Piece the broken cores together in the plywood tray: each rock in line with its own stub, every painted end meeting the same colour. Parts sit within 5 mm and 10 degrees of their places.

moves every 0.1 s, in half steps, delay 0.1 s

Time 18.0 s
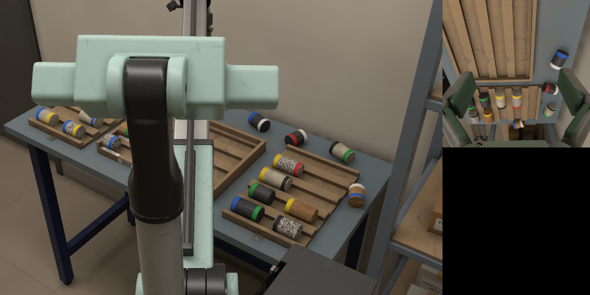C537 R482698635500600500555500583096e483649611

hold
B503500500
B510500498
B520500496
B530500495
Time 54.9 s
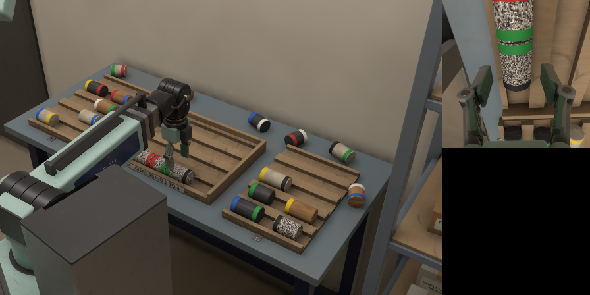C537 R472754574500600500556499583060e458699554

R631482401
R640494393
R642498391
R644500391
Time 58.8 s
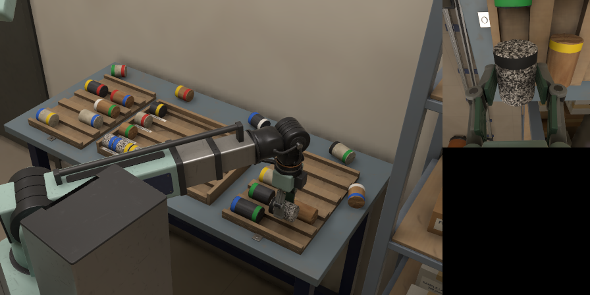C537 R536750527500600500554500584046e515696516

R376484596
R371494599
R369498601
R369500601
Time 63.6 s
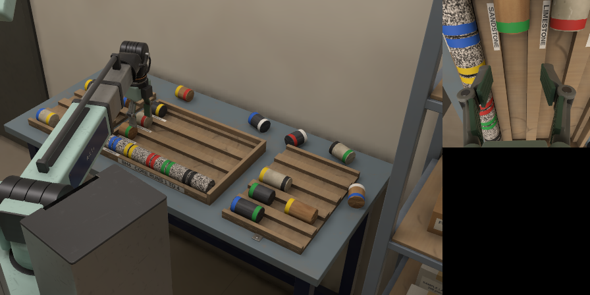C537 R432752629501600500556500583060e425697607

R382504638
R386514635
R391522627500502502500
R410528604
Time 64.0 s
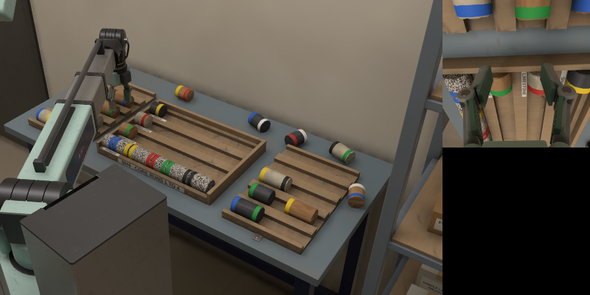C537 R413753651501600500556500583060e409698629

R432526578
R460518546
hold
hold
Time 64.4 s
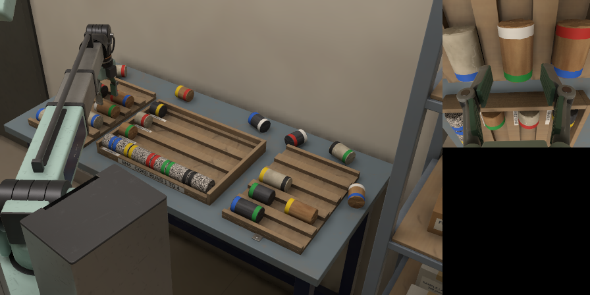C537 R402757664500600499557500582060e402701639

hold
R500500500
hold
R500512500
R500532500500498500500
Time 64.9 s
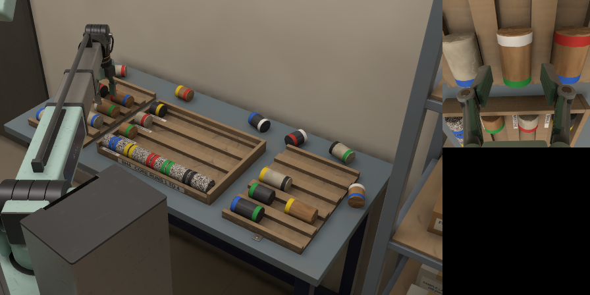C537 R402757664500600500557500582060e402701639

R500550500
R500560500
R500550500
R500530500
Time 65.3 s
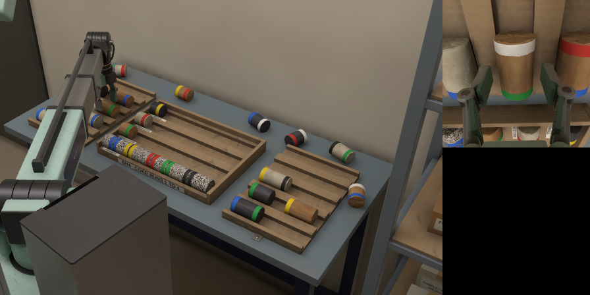C537 R402766664500600500556500583060e402709639

hold
hold
R500500500500500500475
hold
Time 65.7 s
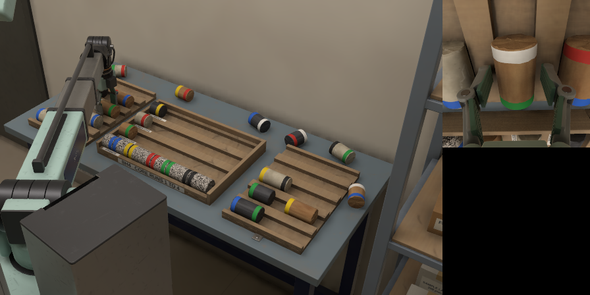C537 R402767664500600500556500583060e402710639

hold
hold
R500500500
hold
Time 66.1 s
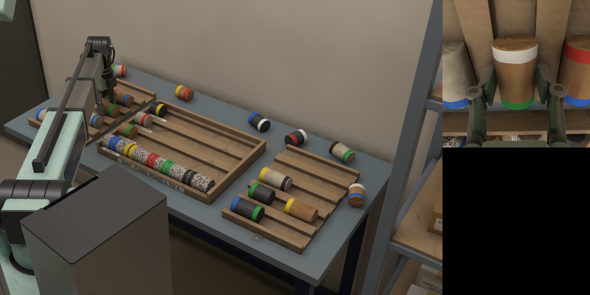C537 R402767664500600500556500583046e402710639

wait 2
R500474500
R502448498500504500500
R510416488500522500500
R521404475500548500500
R533418461500580500500
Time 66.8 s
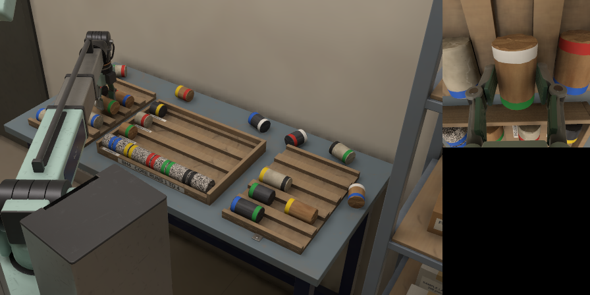C537 R403757663500600500564500577046e403701638

R543442449500602500500
R548468443500616500500
R550484442500622498500
R550492440500624498500
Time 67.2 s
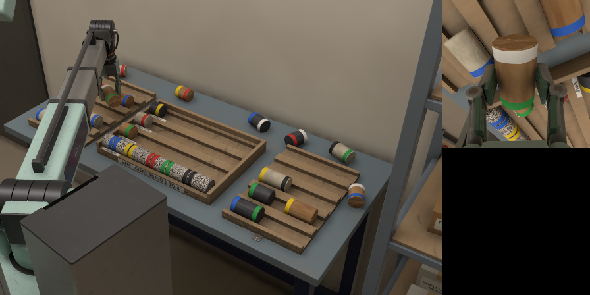C537 R409750655500600500594500535046e409695629

R552496440500624500500
R552498440500624500500
R552498440500624500500
R550498442500624500500
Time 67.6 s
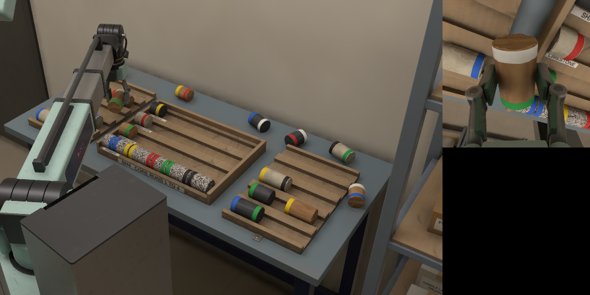C537 R418750645500600500594500466046e416695619

R550498440500624500500
R552500440500624500500
R552504440500624500500
R552508440500624498500
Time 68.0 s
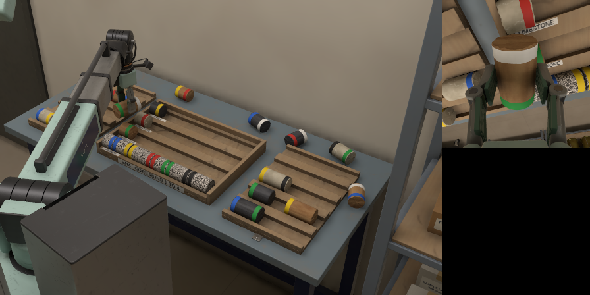C537 R426750636500600500550500413046e424695610

R550510442500624498500
R550514442500622500500
R547516445500616500500
R540514452500596500500
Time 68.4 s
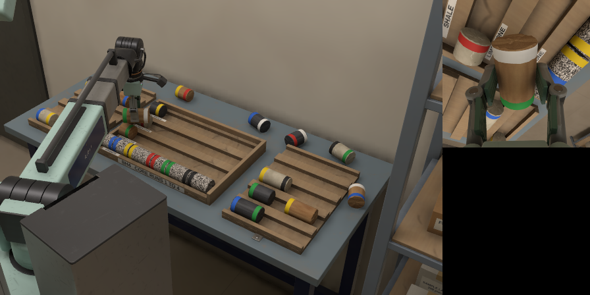C537 R435752626500600500483500401046e430697601

R529510464500574500500
R517504479500544500500
R509502491500522500500
hold
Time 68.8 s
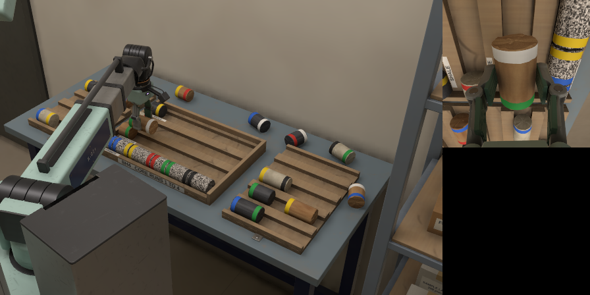C537 R440754621500600500445500417046e433699596

hold
hold
R498514500
R496534503
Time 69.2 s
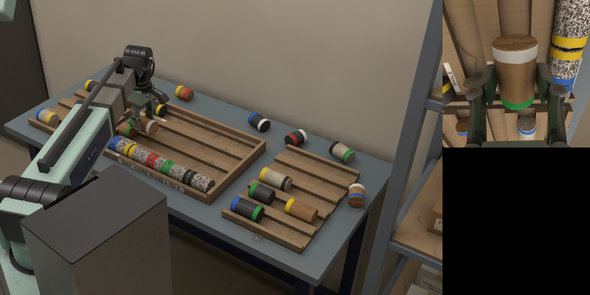C537 R440754621500600500444500417046e433699596

R494554503
R494564503
R492556503
R492544503
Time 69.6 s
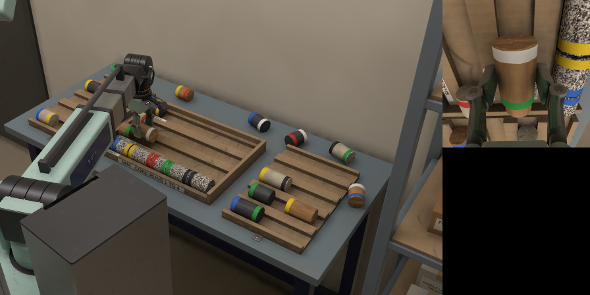C537 R439765621500600500444500417046e433707597

R494524503
R496512503500500500513
hold
R500500500
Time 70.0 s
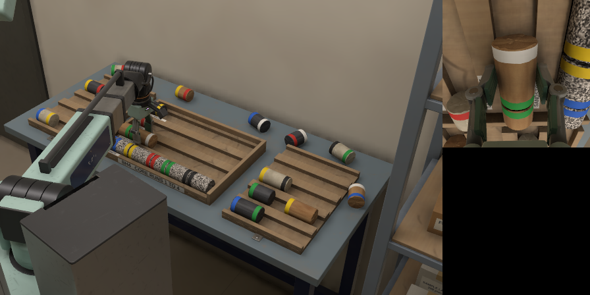C537 R438767622500600500444500417056e432710597

hold
hold
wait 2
R500476500
R504452499500502500500
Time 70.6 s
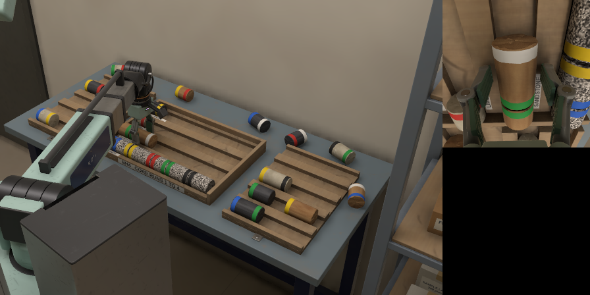C537 R438767622500600500444500417060e432710597

R521424491500506500500
R546416481500510500500
R584430466500518500500
R617454453500524500500
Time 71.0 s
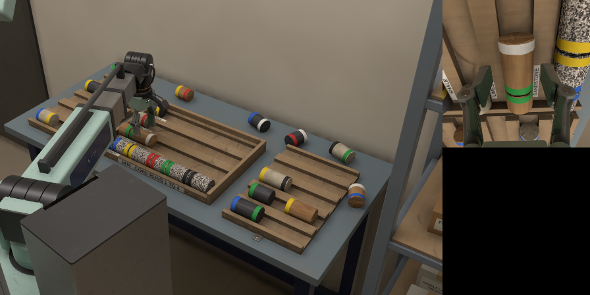C537 R442756620500600500441500419060e437699595

R641480442500530500500
R651492438500532500500
R654498436500534500500
R656500435500534498500
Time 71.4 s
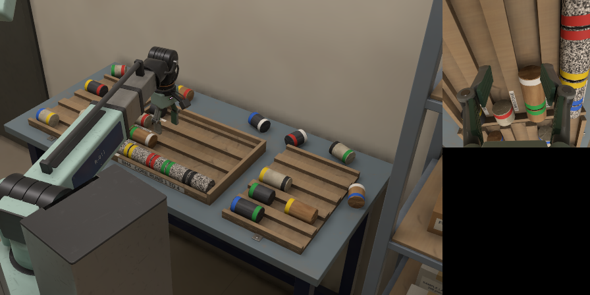C537 R464752611500600500429500430060e457697587

R656500435500534498500
R657500437500534498500
R657500437500534498500
R657500437498534498500
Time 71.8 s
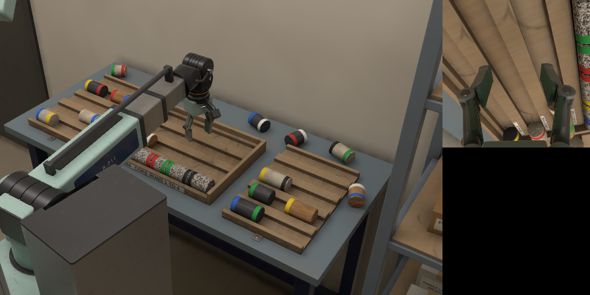C537 R490752601500600501417500445060e479697579

R656500435498532498500
R656500435500532500500
R656500435500532500500
R657500437500534500500
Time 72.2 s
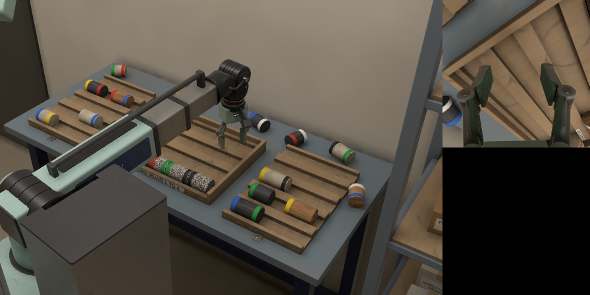C537 R519752589499600500407500463060e502697571

R657500437500534498500
R657500437500534498500
R656500435500534498500
R656500435498534498500
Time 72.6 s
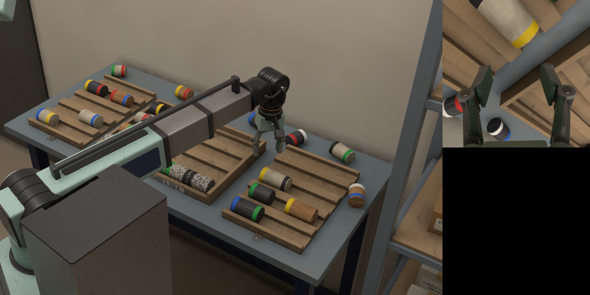C537 R545752579500600501402500482060e525697564

R656500435498532498500
R657500437500532498500
R657502437500532500500
R655508438500534500500
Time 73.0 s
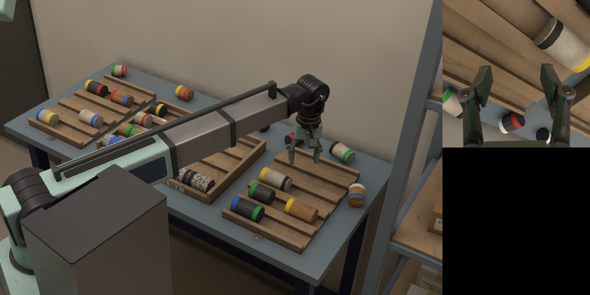C537 R570752568500600500400500500060e549697556

R649524438500532500500
R638538444500530498500
R611542454500524498500
R582536466500518498500
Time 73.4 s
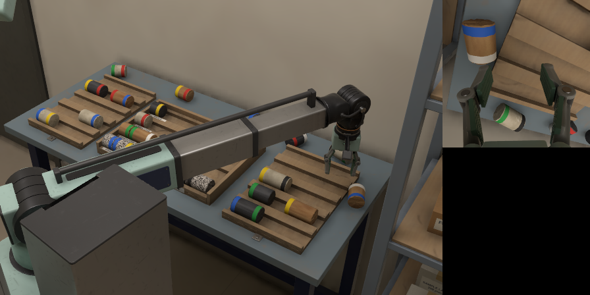C537 R593757559500600500402500518060e571701549

R548524479
hold
hold
hold
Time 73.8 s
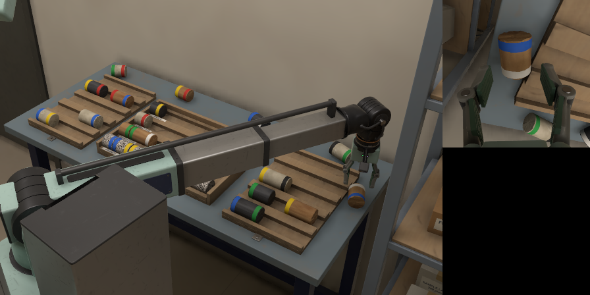C537 R599760557500600500402500522060e576703547

hold
R500522500
R498542500
R500560500
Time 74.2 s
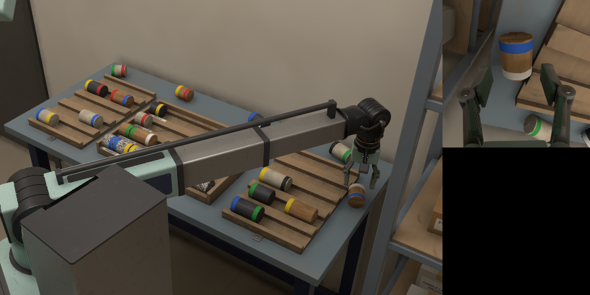C537 R599764557500600500402500522060e576706547

R500558500500502500500
R500542500
hold
R500508500500500500500
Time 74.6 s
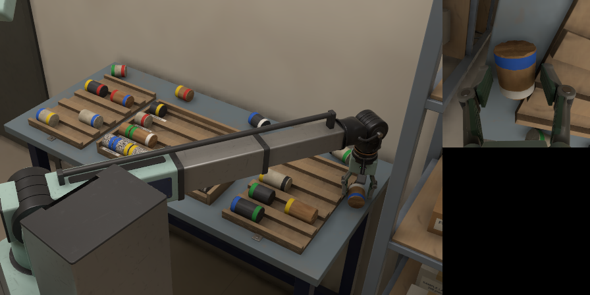C537 R599770557500600500403500523060e576712547

R500502500500500500475
hold
hold
hold
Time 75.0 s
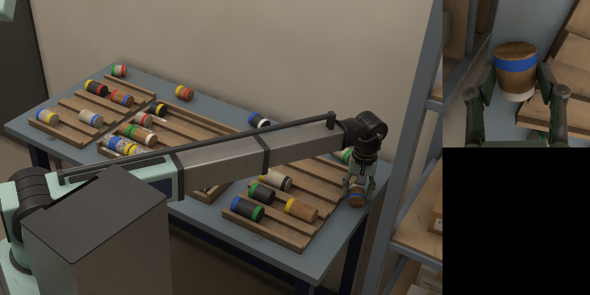C537 R599770557500600500403500523047e576713547

hold
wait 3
R500476500
R498450500
R494414503500498500500
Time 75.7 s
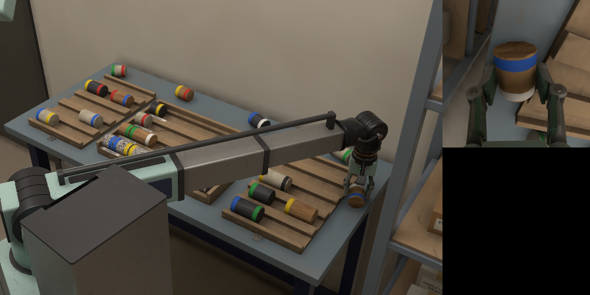C537 R599768557500600500403500523046e576710547

R485394506500496500500
R450400519500488500500
R414418532500480500500
R375450546500470500500
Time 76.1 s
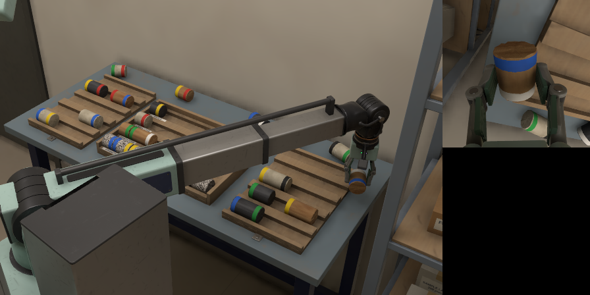C537 R593752559500600500402500517046e570697549

R354474555498466500500
R345492558500464500500
R343496559500462500500
R343498559500462502500
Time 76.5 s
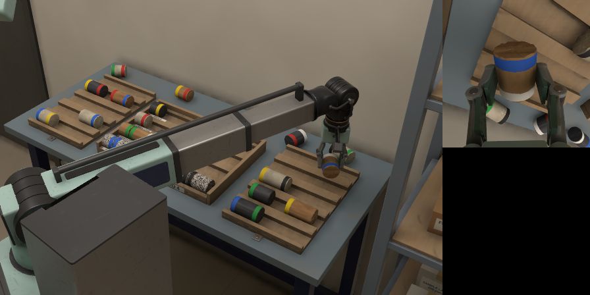C537 R572749567501600500400501500046e547694556

R343498559500462502500
R341500559500462502500
R341500559500462500500
R341500559500462500500
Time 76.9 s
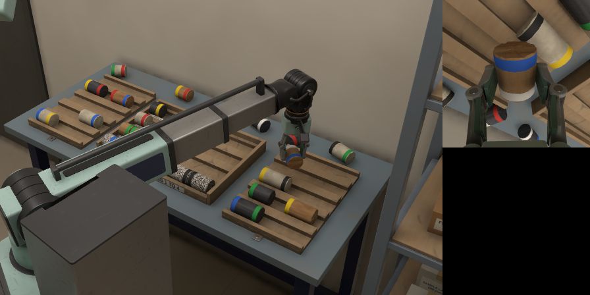C537 R546749577500600500402500479046e523694563

R341498559500462502500
R341498559500462502500
R341498559500464502500
R343500559500464500500
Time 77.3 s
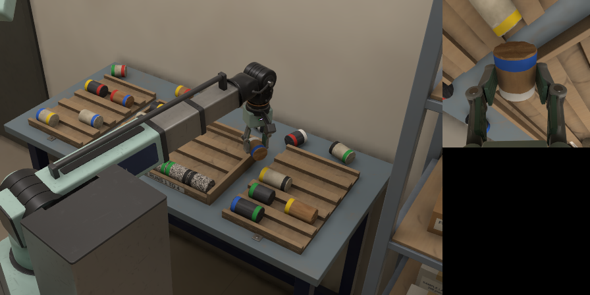C537 R517749587500600500410500456046e499695570

R343500559500462500500
R343500559500462502500
R341498559500462502500
R343500559500462502500
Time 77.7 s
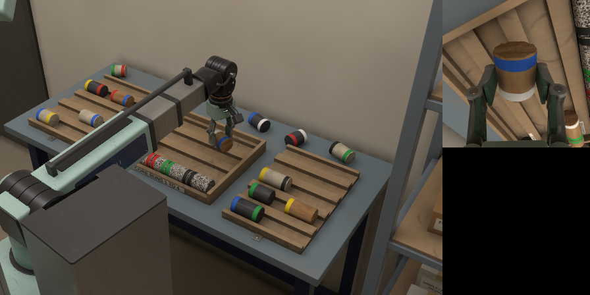C537 R491749597500600499422500438046e476695577

R343502559500462500500
R347510558500464502500
R356518555500466502500
R381522543500472502500
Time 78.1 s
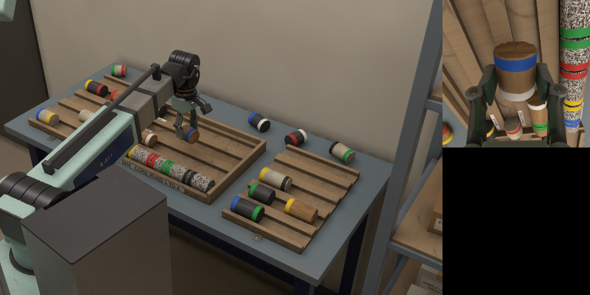C537 R466751606500600499436500423046e455696584

R412522533502480502500
R448514519502488500500
hold
R492500503500498500500
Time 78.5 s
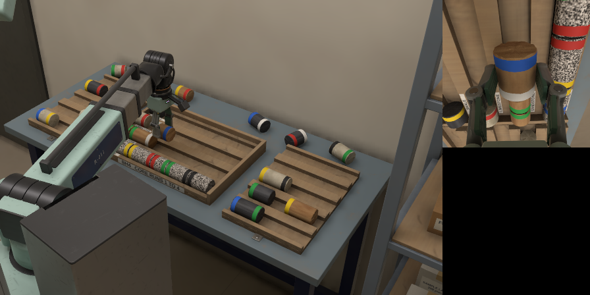C537 R454754611500600500444500417046e445699587

hold
hold
R500516500
R500536500
R498556502
